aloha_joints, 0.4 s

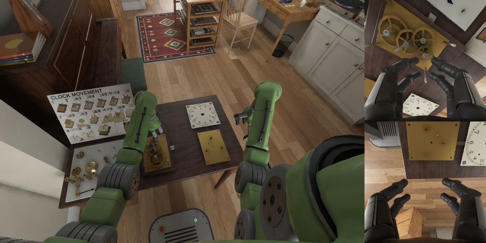R joints 30 -14 63 65 64 -152 34, 432 -399 208, 0 0 -100, 100 0 0, 69, tips 18 -43 147, 18 42 147, -18 42 147, -18 -42 146. L joints -19 10 46 42 41 -121 -89, 551 37 133, 0 0 -100, 86 51 0, 23, tips 19 19 146, 18 -20 146, -18 -16 146, -18 16 146. Torso joints 806. Base. Camera 104 -17 861, 55 -12 -82, -21 -98 0
[-0.329, 0.173, 0.794, 0.738, 0.721, -2.106, -1.557, 0.18, 0.019, 0.019, 0.146, 0.018, -0.020, 0.146, -0.018, -0.016, 0.146, -0.018, 0.016, 0.146, 0.521, -0.243, 1.104, 1.137, 1.116, -2.660, 0.593, 0.55, 0.018, -0.043, 0.147, 0.018, 0.042, 0.147, -0.018, 0.042, 0.147, -0.018, -0.042, 0.146, 0.806, 0.000, 0.000, 0.000]

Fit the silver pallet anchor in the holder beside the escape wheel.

[-0.210, 0.020, 0.912, 0.847, 0.786, -2.216, -1.672, 0.20, 0.019, 0.020, 0.147, 0.018, -0.021, 0.146, -0.018, -0.019, 0.146, -0.018, 0.019, 0.146, 0.520, -0.243, 1.104, 1.138, 1.115, -2.660, 0.594, 0.55, 0.018, -0.043, 0.146, 0.018, 0.043, 0.147, -0.018, 0.043, 0.147, -0.018, -0.043, 0.146, 0.806, 0.000, 0.000, 0.000]
